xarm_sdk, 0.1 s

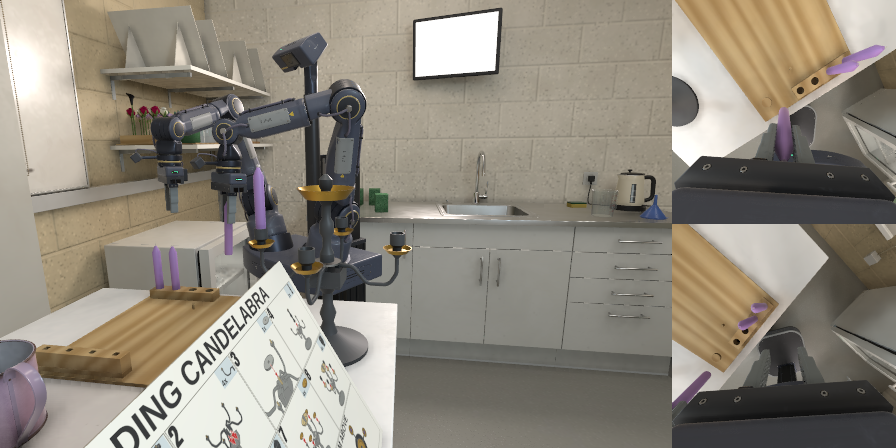R 426 -118 1150, 4 -1 -100, -17 -99 1, 39. L 369 98 1137, 7 -1 -100, -6 -100 0, 20. Base. Camera 904 1024 1330, -70 -69 -20, -70 72 -1
right.set_servo_cartesian([425.9, -118.5, 1150.0, 179.7, -2.3, -9.8])
right.set_gripper_position(298)
left.set_servo_cartesian([369.4, 97.9, 1136.6, 179.8, -4.0, -3.5])
left.set_gripper_position(157)
base.move(0.0, 0.0, 0.0)

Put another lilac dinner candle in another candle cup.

right.set_servo_cartesian([464.0, -95.6, 1124.4, 180.1, -1.3, -12.3])
left.set_servo_cartesian([348.2, 121.5, 1176.9, 180.0, -5.5, -2.6])
left.set_gripper_position(2)
base.move(0.2, -0.2, 0.0)
